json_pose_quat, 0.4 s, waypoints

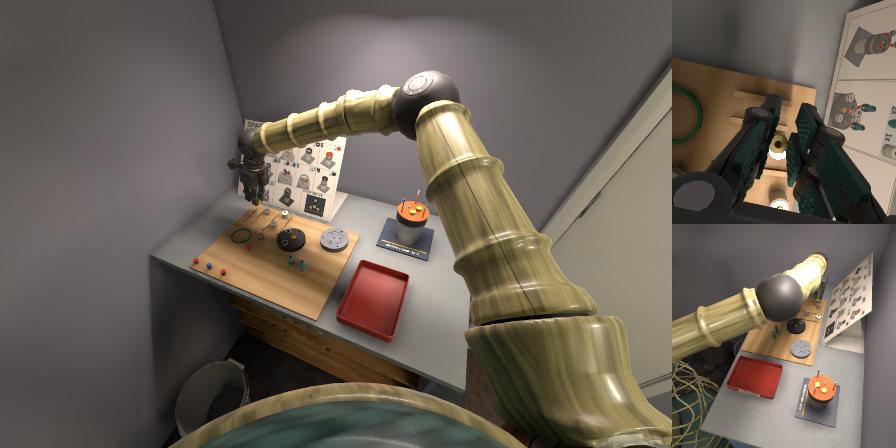R 916 100 969, 23 19 -95, 75 -66 5, 17. Base. Head -13 43. Camera 132 -19 1521, 71 -17 -68, -23 -97 0
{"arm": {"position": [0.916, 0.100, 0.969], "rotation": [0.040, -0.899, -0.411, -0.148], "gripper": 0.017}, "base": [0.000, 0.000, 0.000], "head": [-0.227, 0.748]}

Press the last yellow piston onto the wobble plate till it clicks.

{"arm": {"position": [0.826, 0.103, 0.987], "rotation": [-0.008, -0.915, -0.266, -0.302], "gripper": 0.009}}
